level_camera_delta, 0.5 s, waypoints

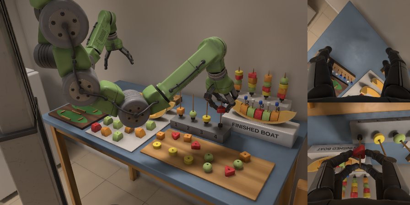R 228 446 876, 25 92 30, -77 0 64, 25, tips 17 -20 146, 18 21 146, -18 6 142, -18 -6 142. L -228 408 1408, 8 98 19, 99 -10 7, 126, tips 18 74 147, 18 -74 147, -18 -74 147, -18 74 147. Base. Camera 583, -3 43 90, 100 8 0

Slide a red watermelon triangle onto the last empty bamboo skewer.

R499557502500500500485t500520492i503472488m500486493r500514493 L500500500 B500500500
